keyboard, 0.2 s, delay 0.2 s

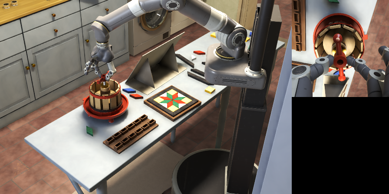R -210 1132 1771, -2 100 2, -82 -3 58, 24, tips 0 -25 175, 30 94 176, 0 22 178, -30 103 173. Base. Camera 2147, 0 58 81, 100 -1 0

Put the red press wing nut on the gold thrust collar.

> f3 e6 x16
